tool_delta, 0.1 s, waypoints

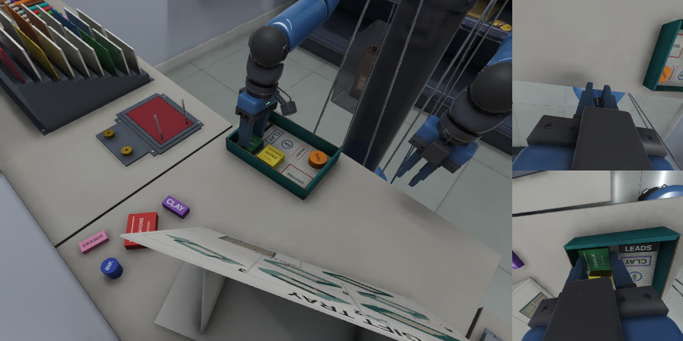R 10 545 520, -12 98 -16, 62 20 76, 46. L 338 497 376, -20 98 -2, -72 -13 68, 19. Base. Camera 1384, 3 79 61, 100 -4 0

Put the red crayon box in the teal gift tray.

R500497479499501500499 L442500494 B500500500
